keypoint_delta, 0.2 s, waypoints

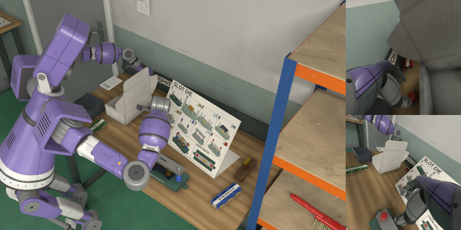R -86 1170 1216, -19 98 -10, 17 13 98, 52, tips 15 13 125, 24 80 126, 6 81 125, -10 40 66. L -153 1332 1725, -1 100 -1, -99 0 16, 45, tips 15 -17 125, 24 -77 126, 6 -77 125, -10 -41 66. Base. Camera 1398, 0 67 74, 100 1 0

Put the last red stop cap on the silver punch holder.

R501501500499499495500500504t501499499i500500500m500500501r500500500 L500518500505500500496500502t500500500i501501500m500500500r500500499 B500500500
